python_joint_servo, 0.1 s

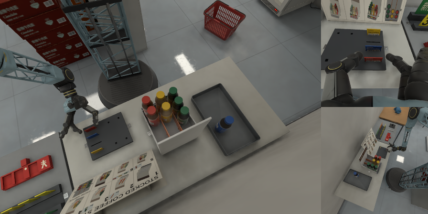R joints 31 88 -3 114 -36 -75 76, 582 -177 65, 81 13 -57, 17 -99 2, 65, tips 0 -45 176, 30 122 159, 0 43 178, -30 124 157. Torso joints 811. Base. Camera 913 184 902, -38 5 -93, 24 97 -4
arm.servo_j([0.545, 1.539, -0.059, 1.995, -0.627, -1.311, 1.335])
arm.gripper.move(0.065)
arm.move_thumb(0.000, -0.045, 0.176)
arm.move_index(0.030, 0.122, 0.159)
arm.move_middle(0.000, 0.043, 0.178)
arm.move_ring(-0.030, 0.124, 0.157)
torso.move(0.811)
base.move(0.000, 0.000, 0.000)

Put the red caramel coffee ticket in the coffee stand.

arm.servo_j([0.547, 1.567, -0.055, 1.965, -0.624, -1.308, 1.333])
arm.gripper.move(0.066)
arm.move_index(0.030, 0.126, 0.156)
arm.move_middle(0.000, 0.044, 0.178)
